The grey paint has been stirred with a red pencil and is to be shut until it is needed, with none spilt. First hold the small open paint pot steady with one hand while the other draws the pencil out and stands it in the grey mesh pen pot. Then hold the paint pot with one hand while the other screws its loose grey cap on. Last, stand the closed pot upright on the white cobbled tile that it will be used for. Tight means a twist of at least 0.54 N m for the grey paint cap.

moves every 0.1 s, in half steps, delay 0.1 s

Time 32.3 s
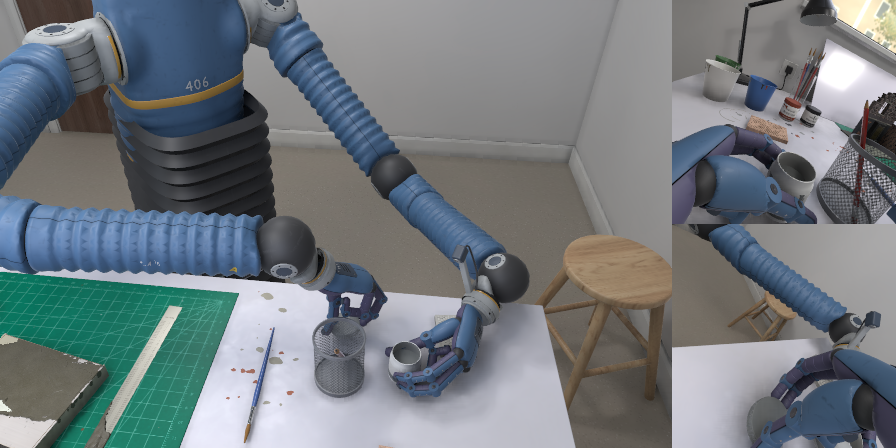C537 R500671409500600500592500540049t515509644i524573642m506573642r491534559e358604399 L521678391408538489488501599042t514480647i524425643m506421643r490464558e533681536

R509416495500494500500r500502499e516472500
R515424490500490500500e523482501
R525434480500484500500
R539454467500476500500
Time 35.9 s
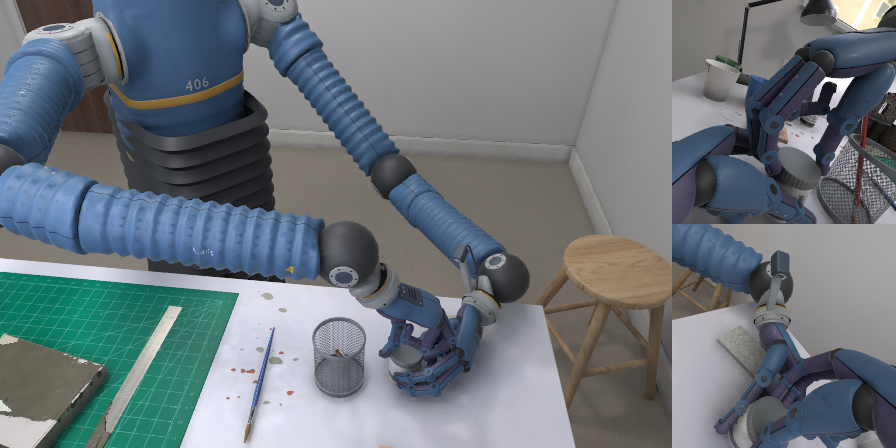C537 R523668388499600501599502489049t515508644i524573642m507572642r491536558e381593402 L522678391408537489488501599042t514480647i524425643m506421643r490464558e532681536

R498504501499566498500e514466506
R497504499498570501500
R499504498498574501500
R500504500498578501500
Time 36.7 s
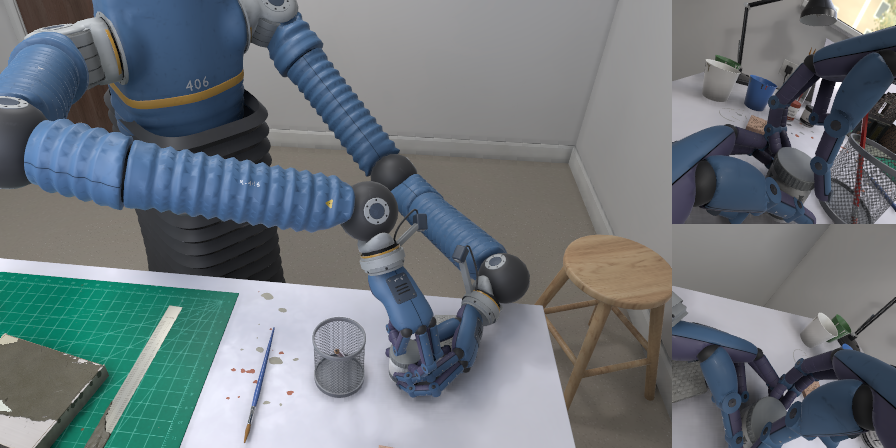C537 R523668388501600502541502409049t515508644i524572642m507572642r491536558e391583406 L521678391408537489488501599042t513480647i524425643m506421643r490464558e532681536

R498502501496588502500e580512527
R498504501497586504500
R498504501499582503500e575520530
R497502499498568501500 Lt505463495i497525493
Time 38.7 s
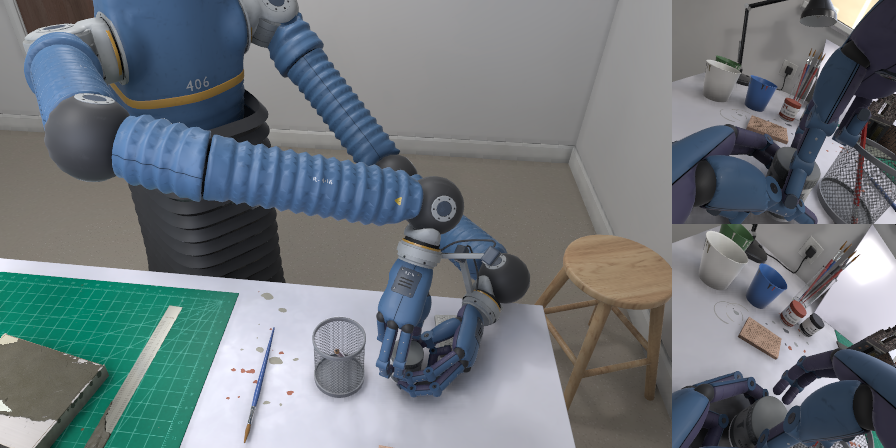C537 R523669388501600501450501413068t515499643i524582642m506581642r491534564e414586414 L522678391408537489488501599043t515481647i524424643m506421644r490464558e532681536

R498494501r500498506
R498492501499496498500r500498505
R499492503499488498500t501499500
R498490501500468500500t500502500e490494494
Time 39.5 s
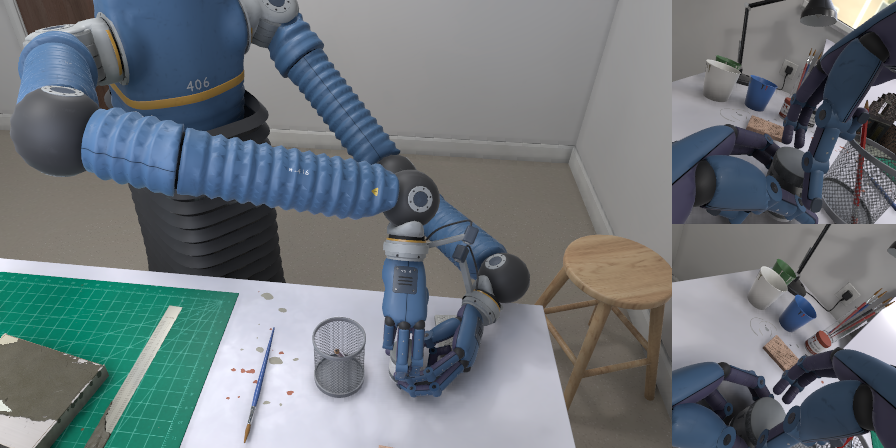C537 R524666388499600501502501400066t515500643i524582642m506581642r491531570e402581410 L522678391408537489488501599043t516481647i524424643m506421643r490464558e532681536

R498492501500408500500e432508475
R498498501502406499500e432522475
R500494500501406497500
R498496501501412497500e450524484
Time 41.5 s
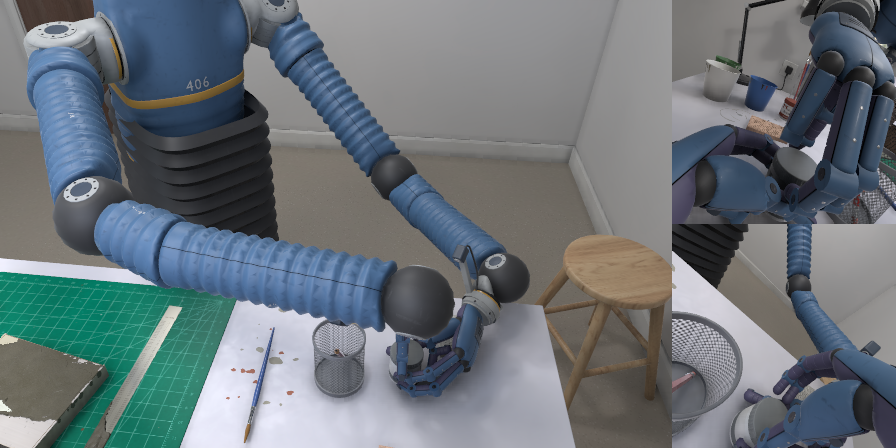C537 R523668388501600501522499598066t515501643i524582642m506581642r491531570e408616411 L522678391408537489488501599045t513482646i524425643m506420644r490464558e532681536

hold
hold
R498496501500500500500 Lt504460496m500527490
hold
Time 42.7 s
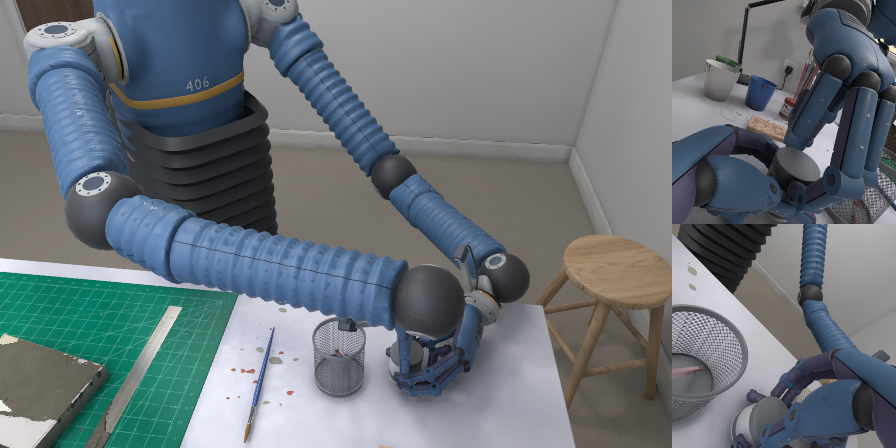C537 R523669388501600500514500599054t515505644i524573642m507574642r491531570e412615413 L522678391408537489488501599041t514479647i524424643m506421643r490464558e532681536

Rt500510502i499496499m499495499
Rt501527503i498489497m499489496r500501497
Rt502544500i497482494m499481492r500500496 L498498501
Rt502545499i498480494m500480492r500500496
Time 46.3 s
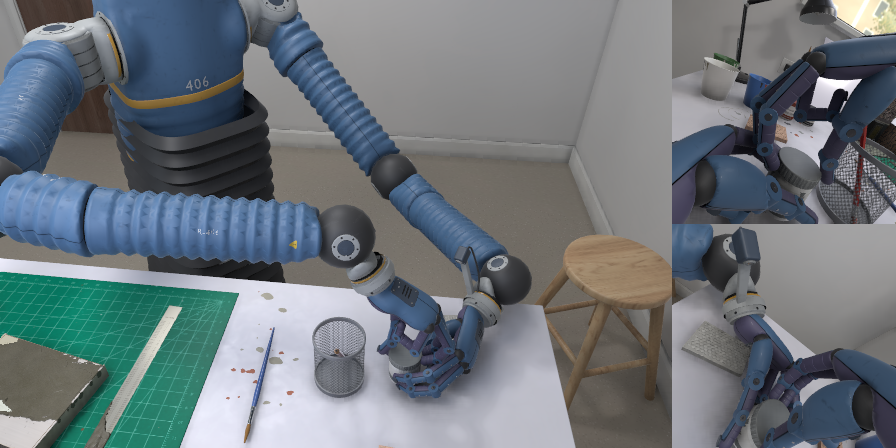C537 R523668389500600500594500466051t508507644i525571642m509574643r491535558e379600401 L522678391408537490490500599044t516481647i524424643m507421643r490464558e532680535

R500486500498448501500t502496500i500505500m500506499r500500501
R500484500500436500500t504493499i499511500m499508499r500498506
R500488500502430499500t504494499i499509500m499506500 Lt501461495m499527490
R500494500500424500500t504498499i499505500m499502500r500498507e541576512
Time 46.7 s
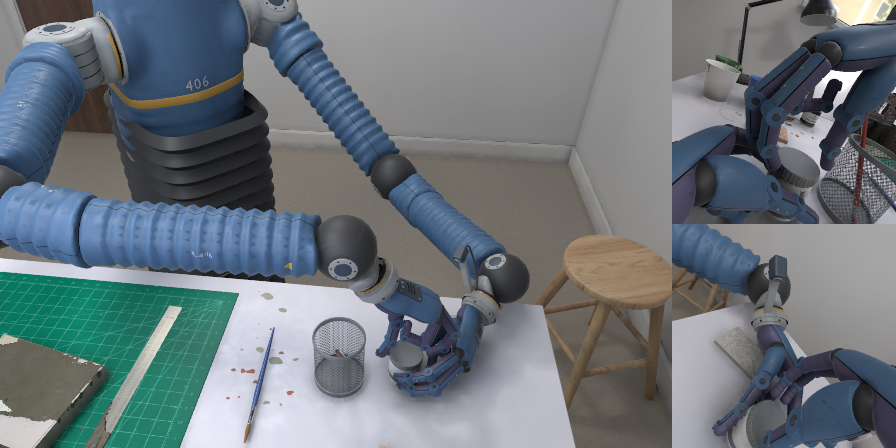C537 R523666388500600500599500513065t512501644i525581642m507582642r491534562e380607402 L521678391408537489488501599043t517481647i524424643m506421643r490464558e532681536

R498500501500418500500i499500500m499499500r500498506
R498508501500424500500t501502500r500498506 L501498502
R500508500500436500500t501501500
R499510503500454500500
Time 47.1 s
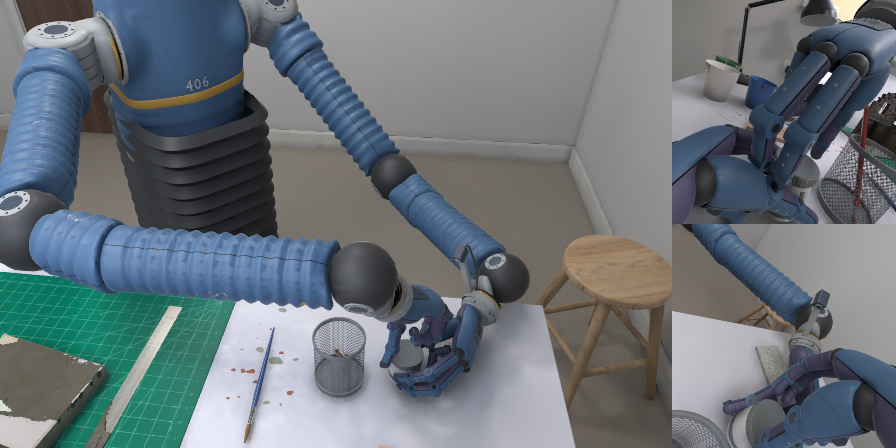C537 R523667388500600500581500559064t514502643i524581642m506580642r491531569e387617404 L522678391408537489488501599043t516481647i524424643m506421643r490464558e532681536

R500510504499470503500r500500501
R499506503499486503500
Rm501503501 L498496501
Rm501504501
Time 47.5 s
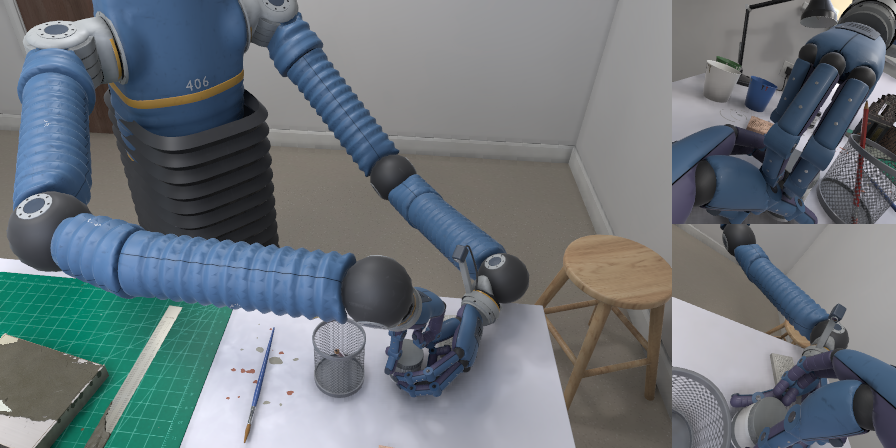C537 R523668388501600501569499573062t515502643i523580642m506578641r491531570e393619406 L522678391408537488488501599043t515481647i524424643m506421643r490464558e532682536

R499502503496500502500
Rt500501500i501499500m500500501
R500502504t500504501i500495500m500496501 L500496500
Rt500505500i500495500
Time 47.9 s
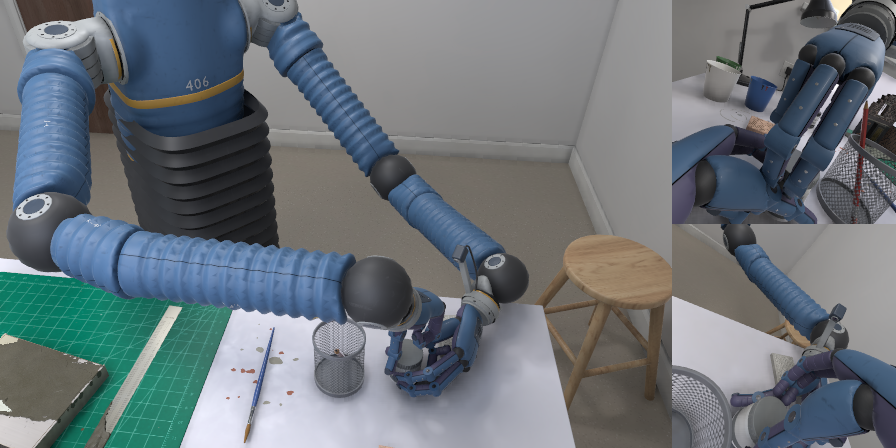C537 R523668388501600500569499573061t515502643i524580642m506578642r491531570e393619406 L521678391408537488488501599043t514481647i524424643m506421643r490464558e532682536

Ri500495500m500495500
Rt500504500i500495500m500495500
Rt500498500i500495500m500495500
Ri500495500m500500499
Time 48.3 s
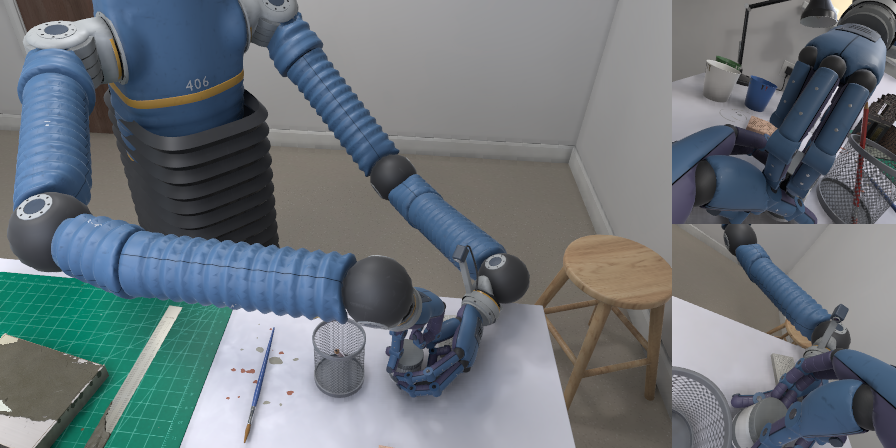C537 R523668388501600500568499573052t515506644i524573642m506573642r491531570e394619406 L522678391408537489488501599043t515481647i524424643m506421643r490464558e532681536

Rt500507501i500498499m500497499
Rt501527503i499492498m500491497r500501497
Rt502543501i498485496m500484495r500500496 Lt502461495
Rt502548499i498480494m499480493r500500496
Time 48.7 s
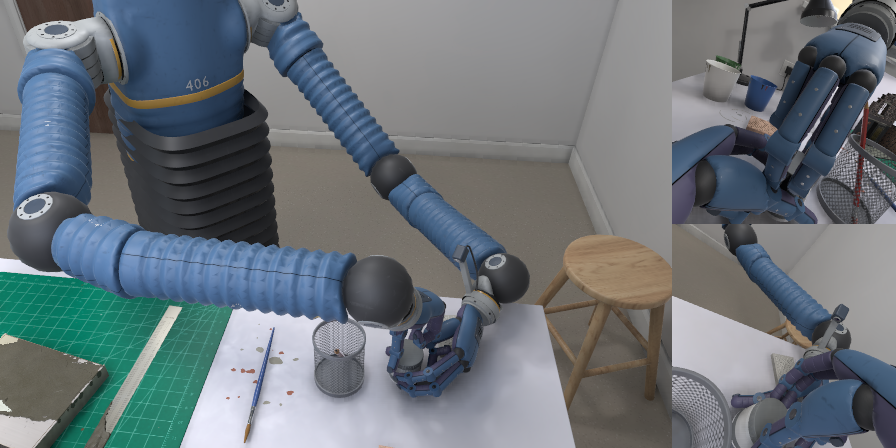C537 R523668388500600500568500573049t515508644i524572642m506572642r491532569e394619406 L522678391408537489488501599043t515481647i524424643m506421643r490464558e532681536

Rr500501496
Rm499479492r500501496
Rt503544497i497479493
Rr500501497
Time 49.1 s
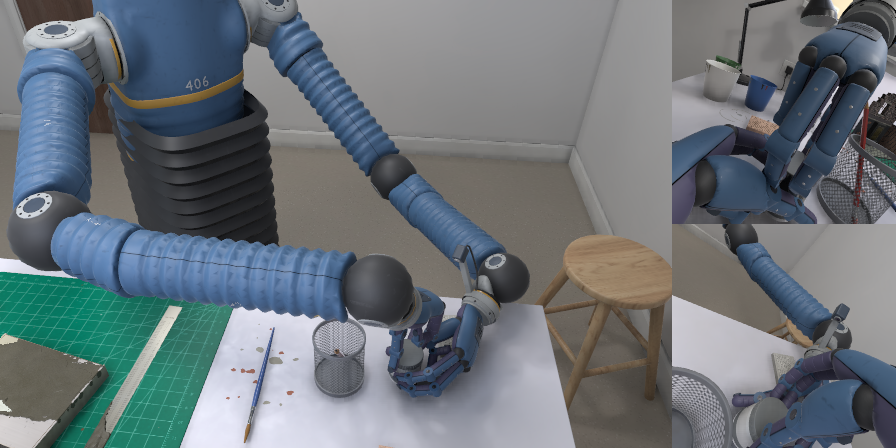C537 R523668388500600500569500573046t514511646i524572642m505572642r491533564e394619406 L522678391408537489488501599043t514481647i524424643m506421643r490464558e532681536

R501502502500504500500r500501497
R501502502500512500500e500500500
R501502502500524500500t503544498i498480494m500480493r500501497
R501502502500534500500
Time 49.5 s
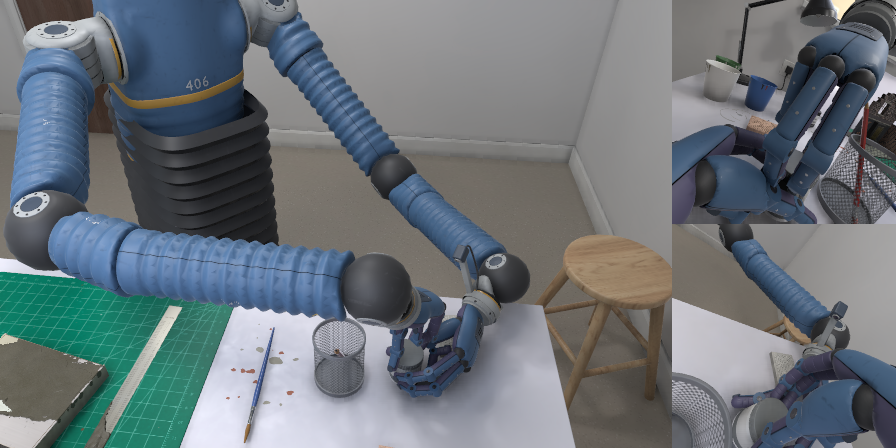C537 R523668388500600500572500569046t513510645i524571642m505572642r491534560e393619406 L522678391408537489488501599043t514481647i524424643m506421643r490464558e532681536

R500502500500538500500
R500502500499538498500t508544498m500479492r500502499
R500502500499532498500e481494494
R499502498500524500500t513544499i496482494m499478492
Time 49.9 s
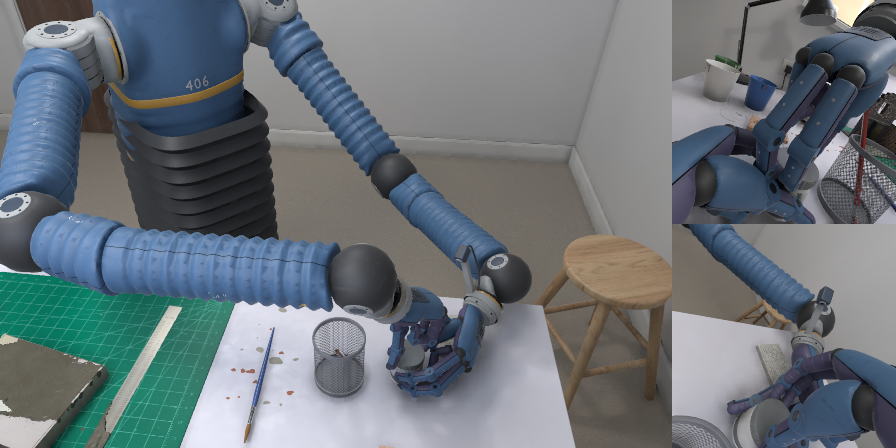C537 R523668388500600500587500550046t508510644i525570642m507573642r491535558e387618404 L522678391408537490489500599043t512480646i524424643m506420644r490464558e532680535

R500502500500514500500
Rt516544499 Lt507462495i496528490m500529488
R501500497499506498500
Rt517544499
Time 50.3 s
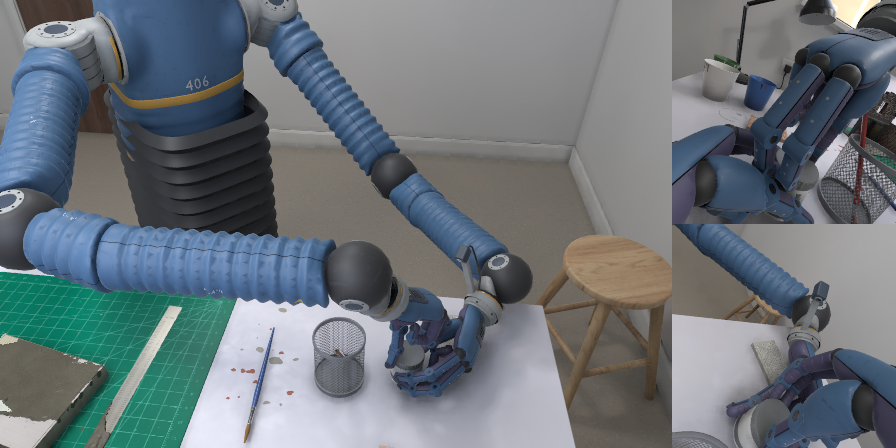C537 R523668389499600500590501544046t508511644i525570642m508573642r491536558e385616403 L522678391408537490490500599043t511480646i524424644m506420644r490464558e532680535

Rt513535501i496485496m498482494
Rt504513502i498494499m499493499
Rt499500499i500500499m500500501 Lt508461496
R500500500498504501500t499500500i500501500m500501500
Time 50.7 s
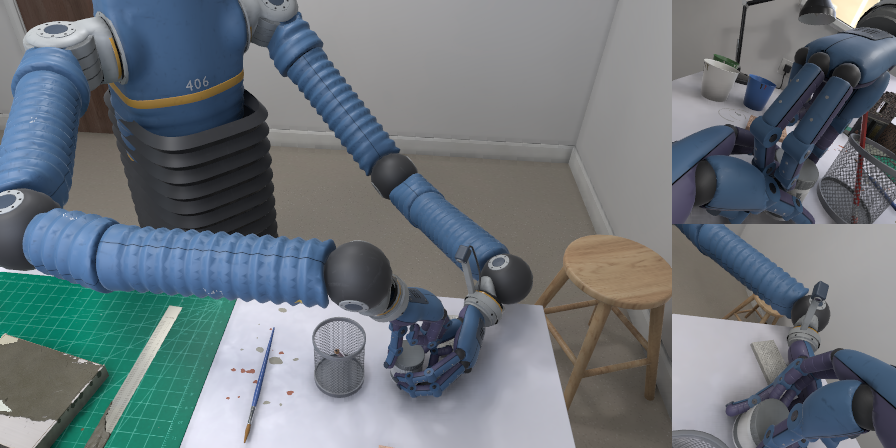C537 R523668388500600500590500544048t510509644i525570642m508574643r491536558e385616403 L522678391408537491490500599044t512481646i524423643m507420644r490464558e532680535

R498498501t500501500
R499494503t501501500i500501500m500501499
R499486503500504500500t501500500i500503500m500503500 Lt503465495i497529490
R499462503500512500500t503495500i500509500m500506500r500498503
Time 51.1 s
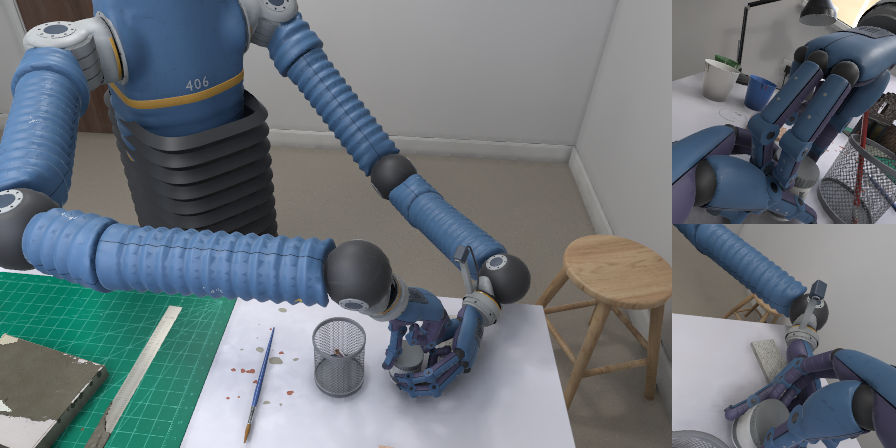C537 R523668388499600500590501543052t508507643i525572642m508576642r491536558e385615403 L522678391408537489489501599040t516478647i524424643m506421643r490464558e532681536

R499434503499522498500t505491499i499512500m499509500r500498506
R492418507500534496500t505491499i499510501r500498506
R482418509502544492500i499505500r500499507e455452488 L499494503
R465430515503556485500m499501500r500498506 L503476505
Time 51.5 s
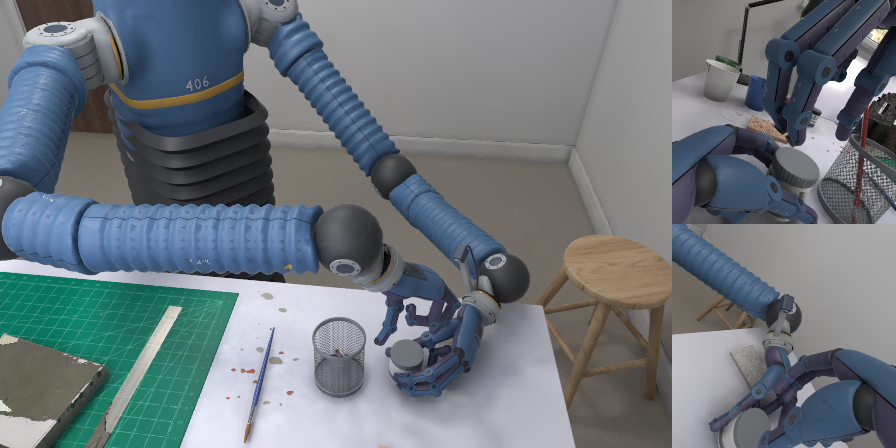C537 R522655389501600500597499525071t513498643i524584642m507585642r491534564e381610402 L522678391408537489488501599041t516479647i525424643m507421643r490464558e532681536

R450444520504564478500t501500500r500498505 L507458510t501464494
R444454526505564475500r500498503e400508492 L521448518
R444460528506562474500e415540498 L533454528
R444466528506564474500e430542501 L551472540t503459495i496527490m499527489
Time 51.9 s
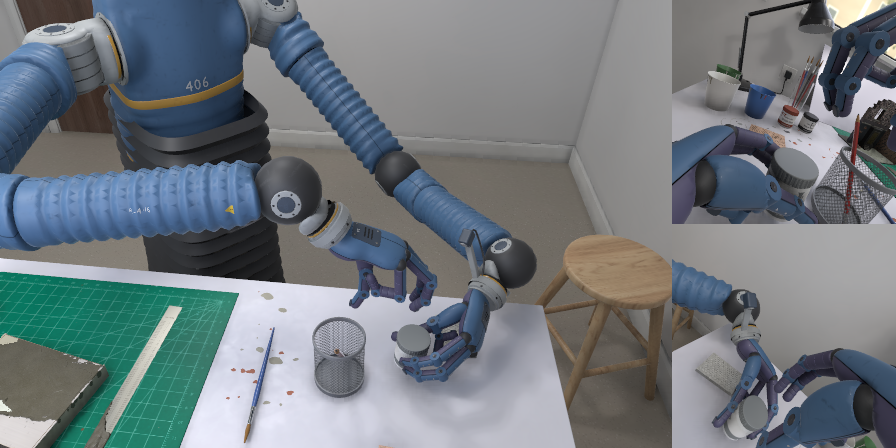C537 R511643394519598498595481474072t515498643i524584642m506585642r491531570e356605399 L526669394408538489488500599045t514483646i524425643m507421643r490464558e536679538

R444462528506566474500 L565486553
R444462530506566474500 L574498562
R444460530506568474500 L573498560
R443460529505570472500e483522502 L561498549
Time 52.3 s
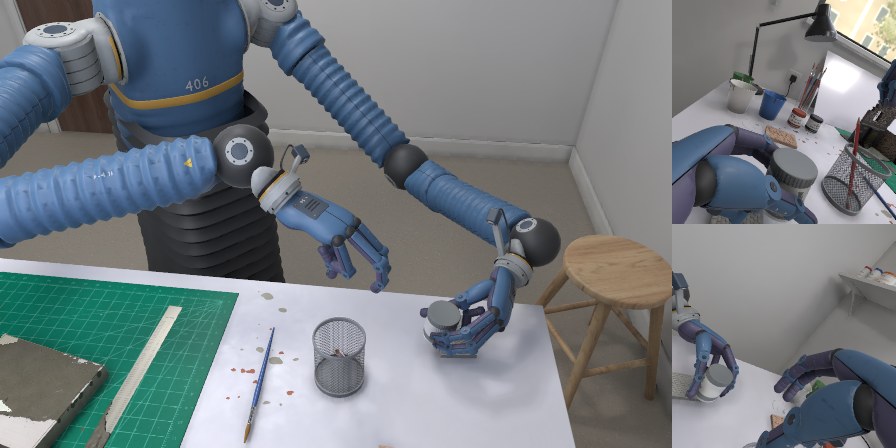C537 R500635399536593489566467433072t515498643i524584642m506585642r491531570e344611400 L540668406408537489488500599044t515482646i523424643m505421643r490464558e542679546

R443460529505570472500e501518502 L541500535
R445464529505568475500e518516499 L521498518
R450464529506564477500e531512499
R459472525504554482500e535510497
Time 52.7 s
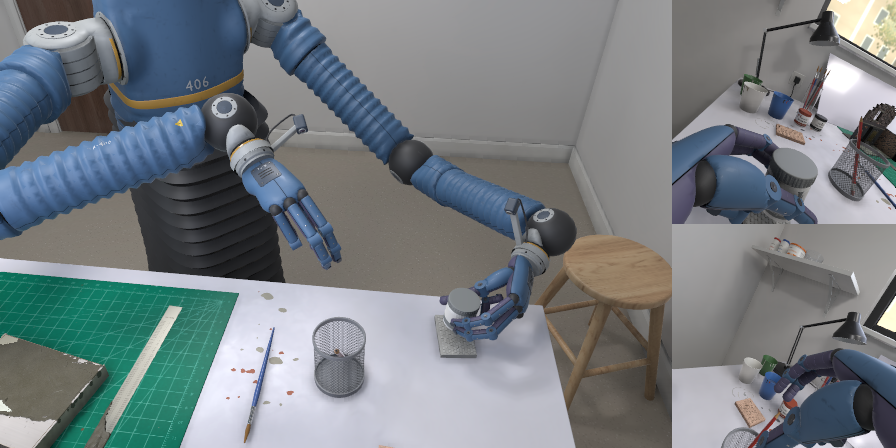C537 R488626403545585473518461410072t515498643i524585642m506585642r491531570e344614400 L546669411408537489488500599044t515482646i523424643m505421643r490464558e545678549

R473480517502538487500e533506498
R487490509502520495500 Lt502460495i498528491
hold
hold
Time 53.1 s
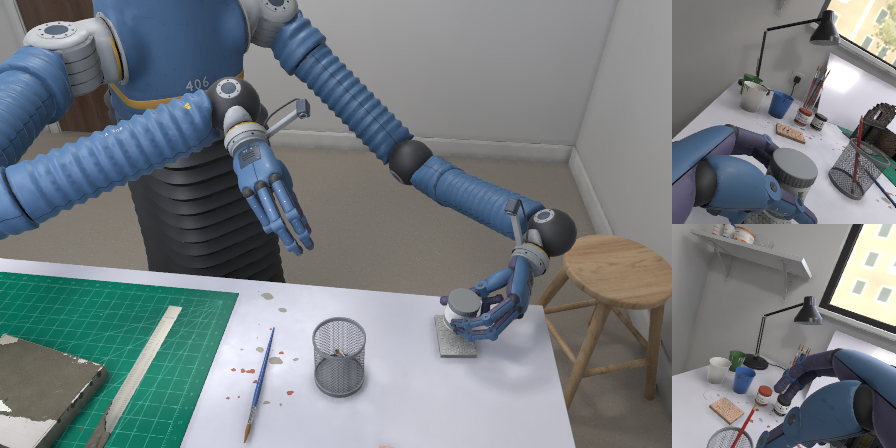C537 R484624405546582466499462408072t515498643i524585642m506585642r491531570e348614400 L546669410408537489488500599044t514482646i524424643m505421643r490464558e545679549

R499498503 L499496503
hold
hold
L499504503497500499500
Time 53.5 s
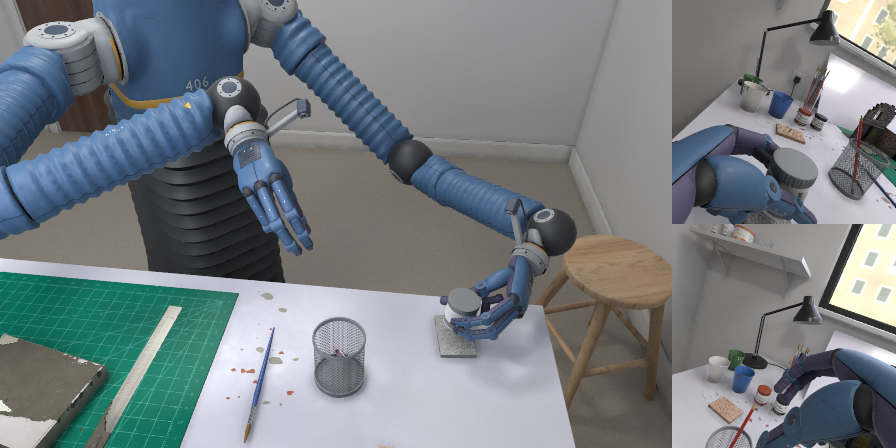C537 R484624405545582466499462408072t515498643i524585642m506585642r491531570e348614400 L546669411408537489488500599044t514482646i524424643m506421643r490464558e545679549

L497512504
L496522505495500498500
L497524506495500498500
L497522504
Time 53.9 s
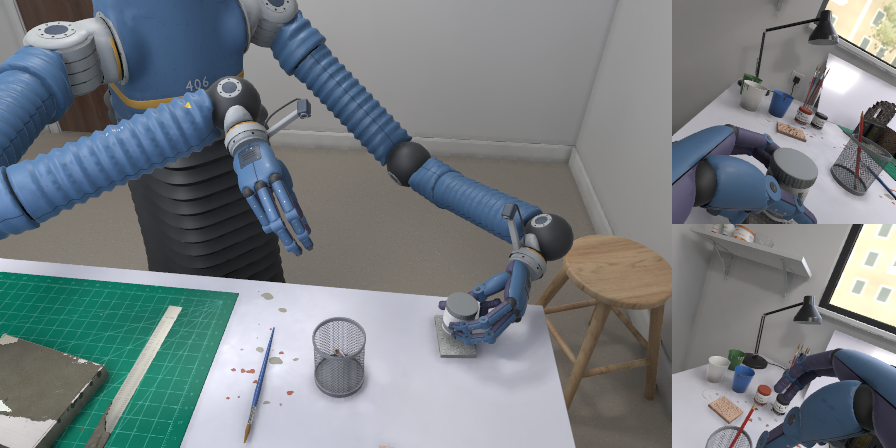C537 R484624405545582466499462408072t515498643i524585642m506585642r491531570e348614400 L546673411408538488488503599044t514482646i524424643m506421643r490464558e544680550

L499514503497500499500
L499508503
L499504503
hold
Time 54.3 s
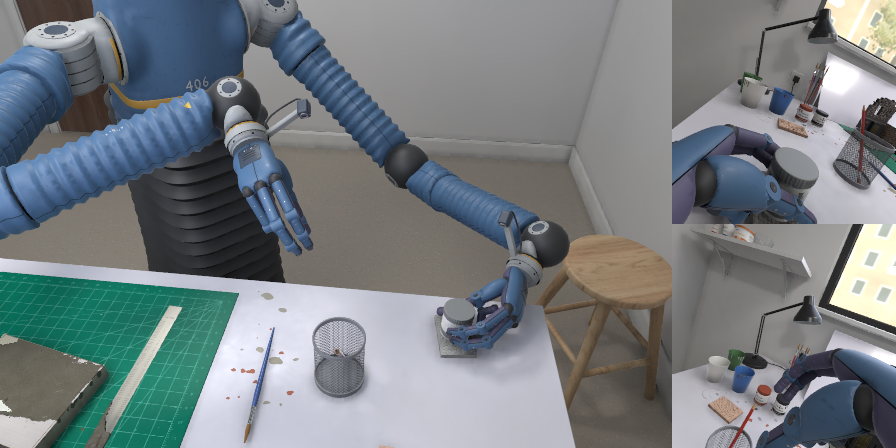C537 R484624405545582466499462408072t515498643i524585642m506585642r491531570e348614400 L546676411408538487488505599044t514482646i525424643m506420643r490464558e542682550

hold
Lt502469498i497521494m500521493
Lt500490500i499507498m500508498
Lt500501500i500499500m499500500
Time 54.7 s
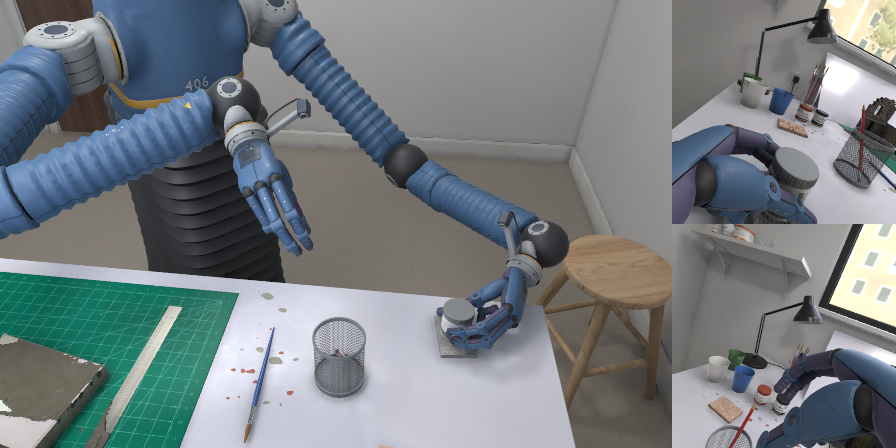C537 R484624405545582466499462408072t515498643i524585642m506585642r491531570e348614400 L546676411408538487488505599044t514481647i525424643m506420643r490464558e542682550

Lm500499500
Lt499500500
Li499500500m500500499
Lt499501500i500498500m500498500
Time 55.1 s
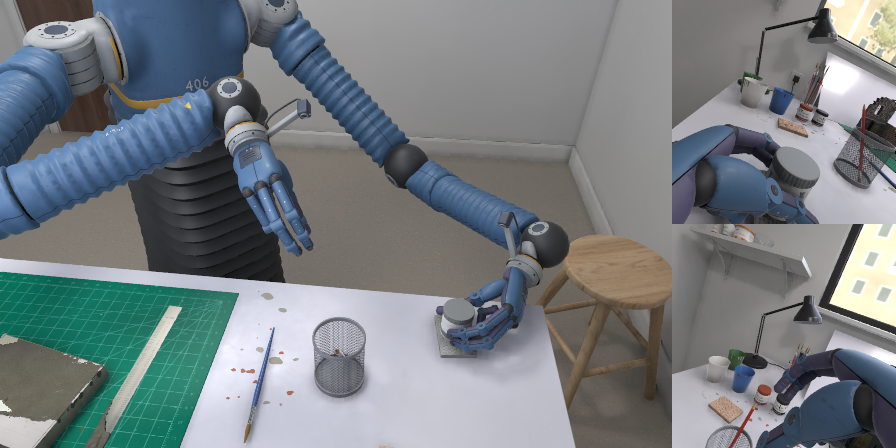C537 R484624405545582466499462408072t515498643i524585642m506585642r491531570e348614400 L546676411408538487488505599050t515485646i525422643m506418643r490464558e542682550

Lt500509498i499494499m500495499r500502503
Lt500517496i499491499m500491499r500502506
Lt501521495i499490499m500490499r501502506
Li500491500m500491500r501501507
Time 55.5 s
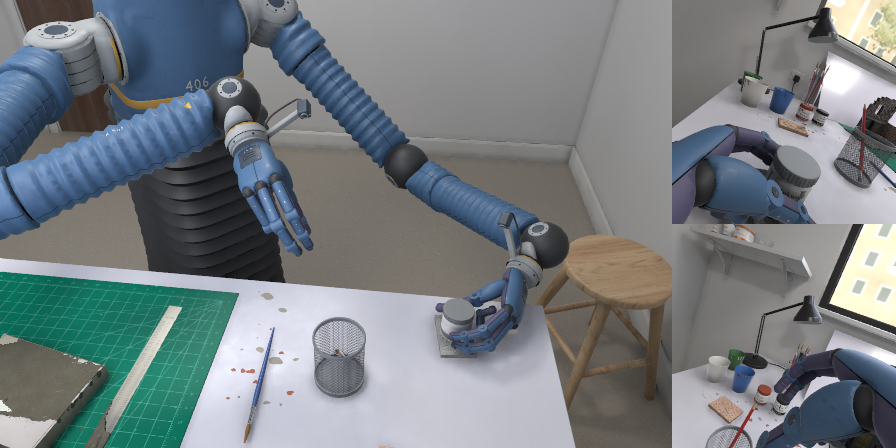C537 R484624405545582466499462408072t515498643i524585642m506585642r491531570e348614400 L546677411408538487488505599075t514501643i524413642m506409642r491466563e542683551

Lt500509499i500494500m500493500r501502506
Lt500504500i500497500m500497500r500502505
Lm500500499r500501503
Lm500502500
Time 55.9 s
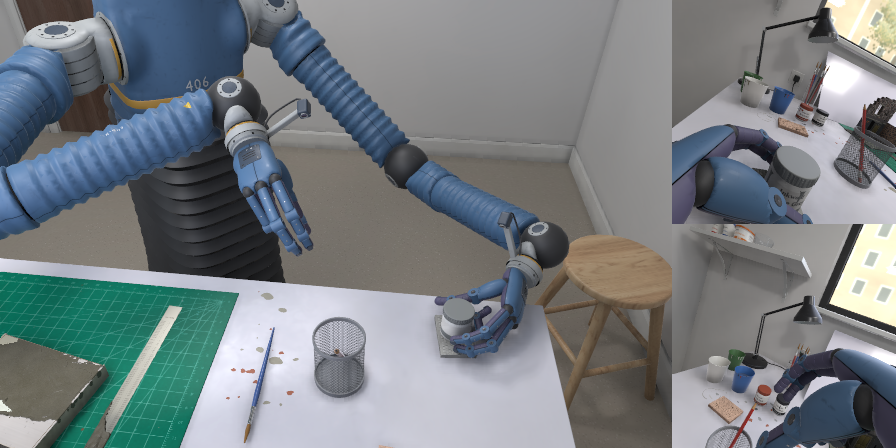C537 R484624405545582466499462408072t515498643i524585642m506585642r491531570e348614400 L546677411408538487488505599089t515510642i524407642m506403642r491468570e542683551

Lm500503500r500500501
Lm500503500
Lm500502500
hold
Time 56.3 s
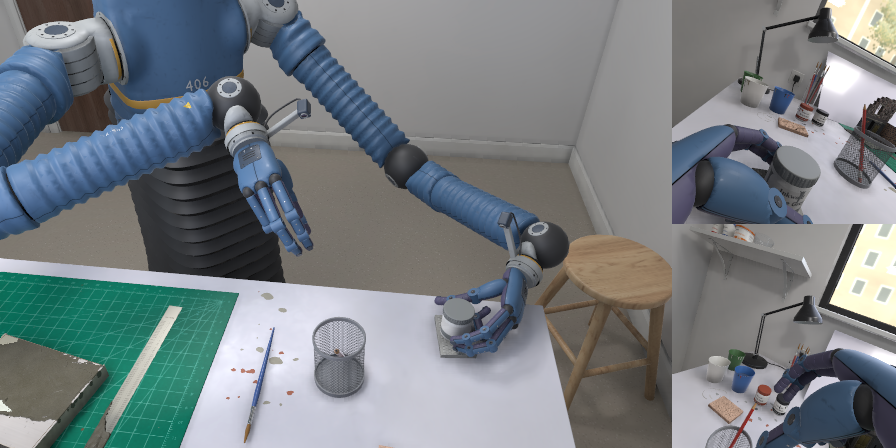C537 R484624405545582466499462408072t515498643i524585642m506585642r491531570e348614400 L546677411408538487488505599088t515510642i524407642m506407642r491468570e542683551

L500496500
L501496497
hold
L501494497
